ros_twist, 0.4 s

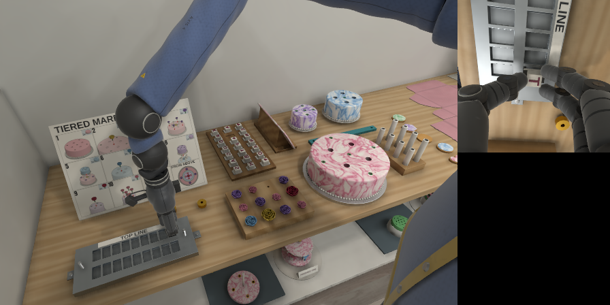R 678 -24 905, 1 -1 -100, 84 -55 2, 16, tips 0 -20 176, 15 19 178, -15 19 178. Camera 244 271 1563, 46 -62 -64, -82 -57 -3

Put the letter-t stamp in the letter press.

twist: {linear: {x: 0.000, y: 0.000, z: -0.020}, angular: {x: 0.00, y: 0.00, z: 0.00}}
gripper: {position: 0.002}
thumb: {thumb_x: 0.000, thumb_y: 0.000, thumb_z: 0.000}
index: {index_x: 0.000, index_y: 0.000, index_z: 0.000}
middle: {middle_x: 0.000, middle_y: 0.000, middle_z: 0.000}
